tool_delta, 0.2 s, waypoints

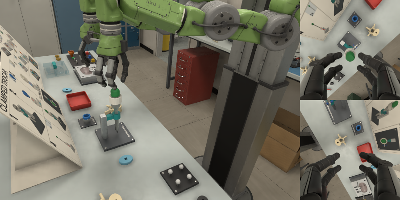R -202 308 794, 0 100 0, -99 0 -14, 48, tips 18 -32 146, 18 32 147, -18 32 147, -18 -32 147. L -106 300 611, 0 100 0, 37 0 93, 38, tips 18 27 146, 18 -27 147, -18 -27 147, -18 27 147. Base. Camera 1389, 2 52 86, 100 -4 0

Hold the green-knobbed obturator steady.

R500501500500500500501i500500500m500500500r500499500 L498500508500500500497t500498500i500503500m500503500r500497500 B500500500
